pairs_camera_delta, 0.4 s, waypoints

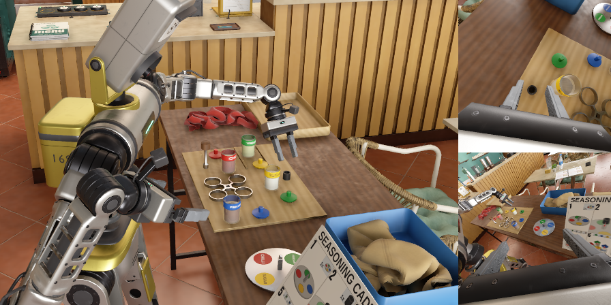R -93 90 1091, 54 13 83, 73 42 -54, 110. L 191 10 1865, 27 96 -6, -87 21 -45, 44. Base. Camera 949, 2 -89 -46

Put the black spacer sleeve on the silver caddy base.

R: position x=+0 y=+0 z=+0 | L: position x=-1 y=+60 z=+31 rotation rx=-0.1 ry=+0.1 rz=+0.0
